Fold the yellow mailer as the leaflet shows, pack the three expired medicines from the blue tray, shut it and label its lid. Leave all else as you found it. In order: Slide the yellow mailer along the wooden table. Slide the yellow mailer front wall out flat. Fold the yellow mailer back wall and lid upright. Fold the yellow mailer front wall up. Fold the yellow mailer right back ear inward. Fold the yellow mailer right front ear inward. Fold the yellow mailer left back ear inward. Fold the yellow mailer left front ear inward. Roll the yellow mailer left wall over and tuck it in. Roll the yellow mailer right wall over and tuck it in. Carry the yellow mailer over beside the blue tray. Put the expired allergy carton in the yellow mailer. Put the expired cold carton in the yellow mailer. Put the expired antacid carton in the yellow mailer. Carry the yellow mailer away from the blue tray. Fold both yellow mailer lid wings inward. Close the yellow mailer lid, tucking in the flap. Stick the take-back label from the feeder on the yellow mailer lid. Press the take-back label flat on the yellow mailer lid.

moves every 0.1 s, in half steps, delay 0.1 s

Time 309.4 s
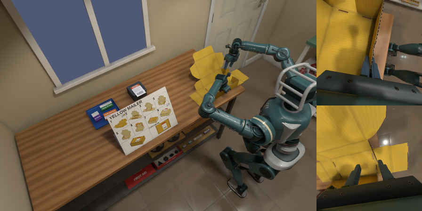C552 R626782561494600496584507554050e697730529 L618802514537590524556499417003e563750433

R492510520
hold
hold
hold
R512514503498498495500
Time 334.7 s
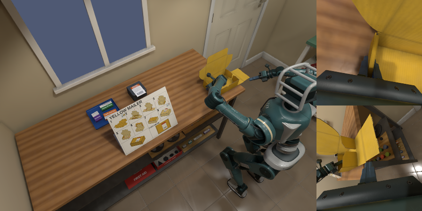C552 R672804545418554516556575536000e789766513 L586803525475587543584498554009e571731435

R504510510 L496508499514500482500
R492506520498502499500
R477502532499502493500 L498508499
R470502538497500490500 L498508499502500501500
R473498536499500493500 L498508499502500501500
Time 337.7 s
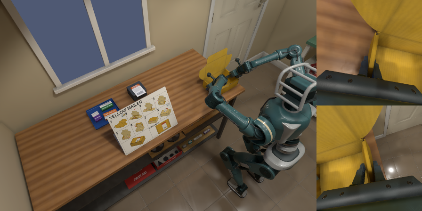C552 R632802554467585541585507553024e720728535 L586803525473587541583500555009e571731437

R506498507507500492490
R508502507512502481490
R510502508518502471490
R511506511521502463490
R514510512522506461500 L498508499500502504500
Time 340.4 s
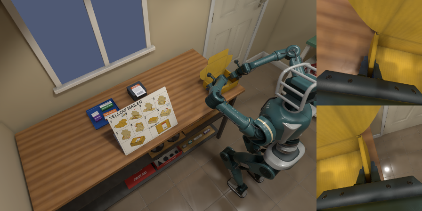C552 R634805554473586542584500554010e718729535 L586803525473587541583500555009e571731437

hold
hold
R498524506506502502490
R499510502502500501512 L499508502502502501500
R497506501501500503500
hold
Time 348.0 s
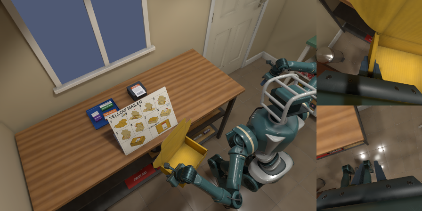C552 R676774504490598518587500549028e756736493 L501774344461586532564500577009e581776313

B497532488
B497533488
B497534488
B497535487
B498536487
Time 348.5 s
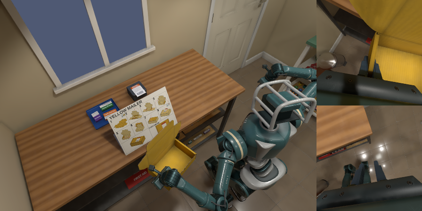C552 R666774493491598519589500545028e745736478 L484774341463586534567500574009e562776307

B498537487
B497537486
B497538486
B497539486
B497539486
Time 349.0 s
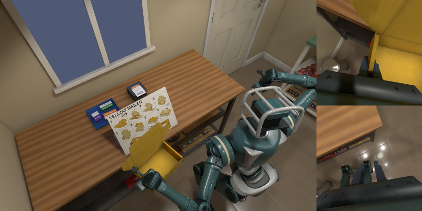C552 R653774481492598519592500540028e732736463 L464774340464586536571500571009e540776301

B497539485
B497540485
B497540485
B497541485
B497541485
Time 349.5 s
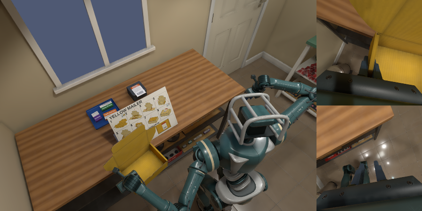C552 R639774470493598520594500535028e717736447 L442774339466586537575500566009e516776296

B496541485
B496540485
B497541485
B497541485
B497540485
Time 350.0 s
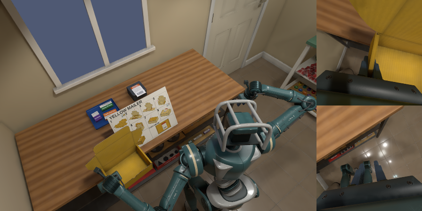C552 R624774458494598520596500529028e700736431 L419774339469586539578500562009e492776292

B497540485
B497540486
B497540486
B497539486
B497538486
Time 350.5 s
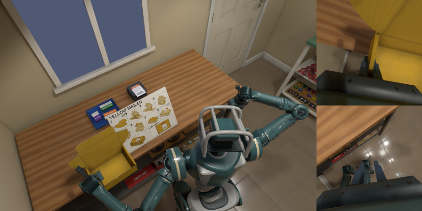C552 R609774448495598520597500524028e683736417 L398774341471586541582500558009e467776290

B497538486
B497537486
B497536486
B497536487
B498535487
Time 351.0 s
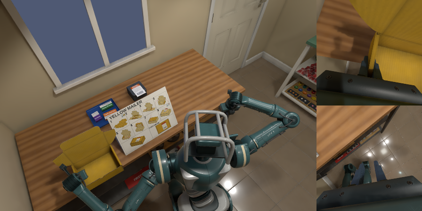C552 R594774440496598521598500519028e667736404 L378774343473586543585500553009e444776289

B498534488
B497533488
B497532488
B498530488
B498529489
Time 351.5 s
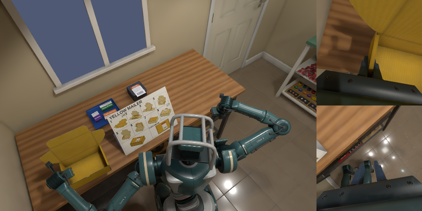C552 R581774433497598521599500514028e651736393 L360774347475586544587500549009e423776289

B498528490
B497527490
B497526491
B498525491
B499523492
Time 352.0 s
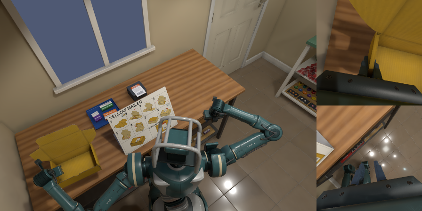C552 R569774427498598521599500510028e638736385 L345774350477586545589500546009e406776290

B499521492
B498520493
B498519493
B498517493
B499515494
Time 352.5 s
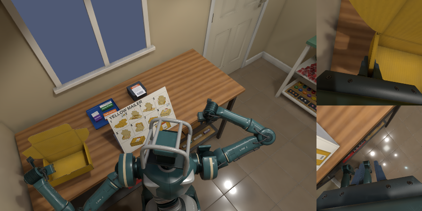C552 R561774424499598521600500508028e628736380 L335774352478586545590500543009e393776291

B499514495
B499512496
B499510496
B499509497
B499507497
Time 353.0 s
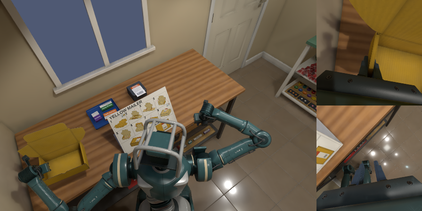C552 R556774422499598521600500506028e621736376 L328774355479586546591500542009e385776292

B500506498
B500504499
hold
hold
hold
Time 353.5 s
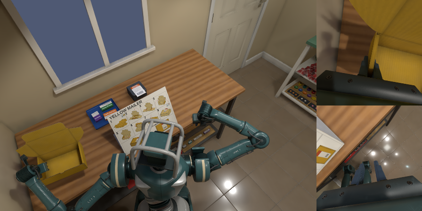C552 R554774421499598521600500505028e619736375 L326774355479586546591500541009e382776292

hold
hold
L481500531
L461500564
L455504581500498500500
L456504577e459484548
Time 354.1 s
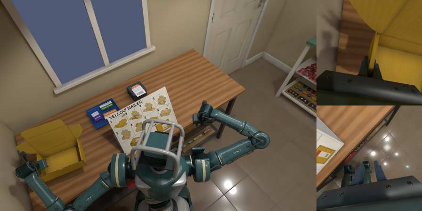C552 R554774421499598521600500505028e619736375 L322774362480587546591500541009e378773296

L455506575502498501500e459488555
L454508577502498501500e463488554
L454512577e464482557
L457514575500498500500e468484558
L457518575500496500500e472486560
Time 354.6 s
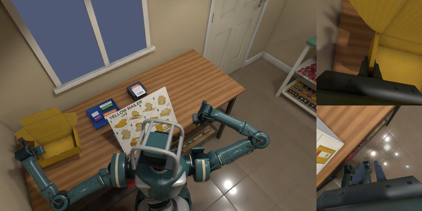C552 R554774421499598521600500505028e619736375 L310777383479587545590500543009e367768311

L458522574e476492561
L457526571501498503500
L458532572502496501500
L461542566502496501500
L466550559502496501500
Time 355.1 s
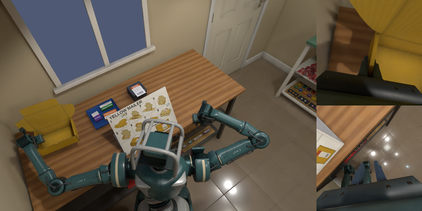C552 R554774421499598521600500505028e619736375 L300783401478587545589500545009e360765328

L473564547
L480570533500496500500
L490556515
L497536503
L499524497502500501500
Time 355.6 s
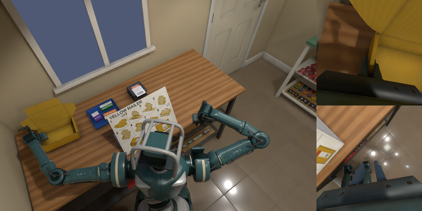C552 R554774421499598521600500505028e619736375 L293800415476587543587500549009e359764337

L501520498502500501513
L501514498
L500508500
hold
hold
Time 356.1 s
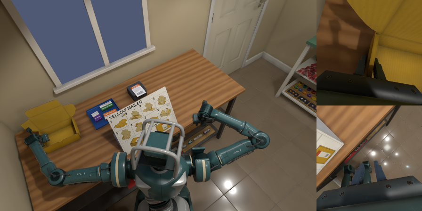C552 R554774421499598521600500505028e619736375 L293804415476587544587500549022e359764336

hold
L499460502503500503500
L499418502505502504500
L499404502507506505500
L503420503507512505506
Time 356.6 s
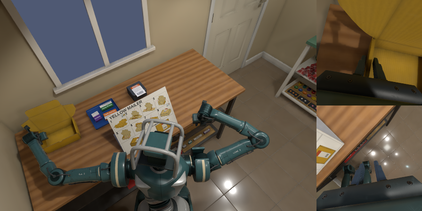C552 R554774421499598521600500505028e619736375 L293798415476586544588500548022e358764337

L519454512501522503500
L540482518497530501506
L564494530496534500500
L581496534493536501504
L592498539495534502500
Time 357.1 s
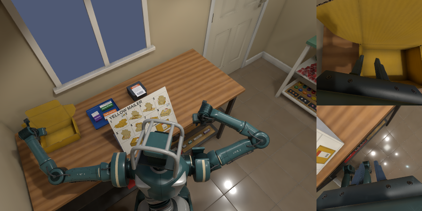C552 R554774421499598521600500505028e619736375 L301783419484585550596502527032e358763339

L598498541496532500503e499504497
L599498544496530500500e498504506
L599498544496528500504e496502511
L600500542496528500500e497498514
L597500543496528499503e498498521
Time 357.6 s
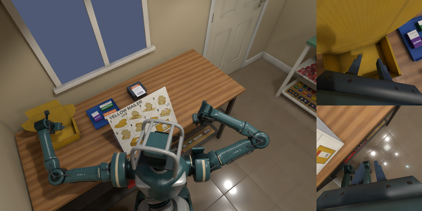C552 R554774421499598521600500505028e619736375 L328783430497587548600505498043e358764339

L597500543496528500500
L597500543496530500505
L591500541496532500500
L581502539494534500504
L572502542494536500500
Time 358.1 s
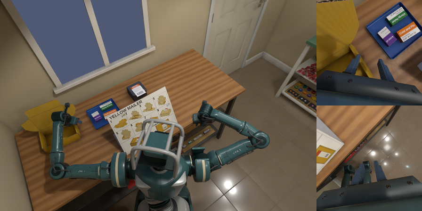C552 R554774421499598521600500505028e619736375 L354783441509589544595505470051e358763347

L559500545495536502505
L554500547495536502500
L555502546494536500504e513486565
L558504543494536500500
L558504538495536502505
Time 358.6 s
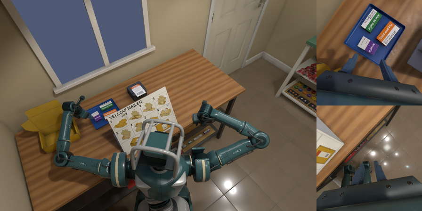C552 R554774421499598521600500505028e619736375 L371783453522592533579503439064e360761363

L559512536495534502500
L559516534496534500504
L557520529496534500500
L551518524495530502500
L535514516497518501500
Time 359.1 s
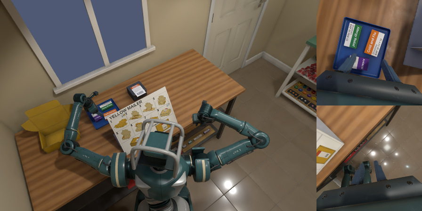C552 R554774421499598521600500505028e619736375 L388786462529593520555501416073e365760379

L519508507498510499500
hold
hold
hold
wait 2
L501498498
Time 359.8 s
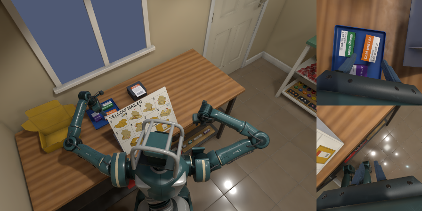C552 R554774421499598521600500505028e619736375 L393788464531594516547500412073e367760383

hold
hold
hold
L495502539500498500500
L489506577500496500496
L490516591500494500500
